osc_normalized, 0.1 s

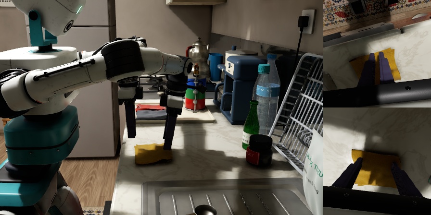R 458 -52 48, -15 1 -99, -5 -100 -1, 74. L 339 -35 71, 4 -1 -100, 10 99 -1, 11. Base. Camera 389 -973 446, 5 96 -29, 100 -5 0

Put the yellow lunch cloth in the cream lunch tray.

[0.014, -0.045, 0.042, 0.010, -0.004, -0.063, -0.13, 0.009, 0.013, 0.017, -0.009, 0.000, -0.075, 0.84, 0.000, 0.000, 0.000]
